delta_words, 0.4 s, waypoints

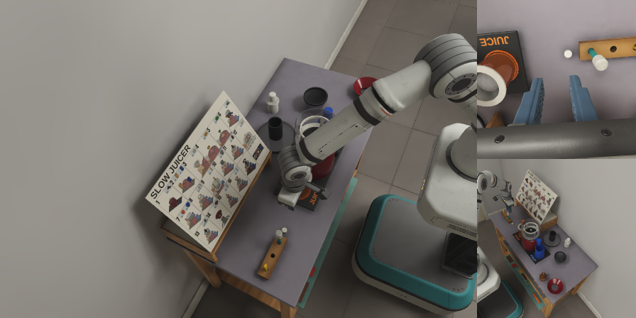R 51 963 445, 1 100 0, -49 1 -87, 28. Camera 1177, -10 84 53, 99 12 0

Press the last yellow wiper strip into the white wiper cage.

R left 71 down 74 near 110 tipaway 0
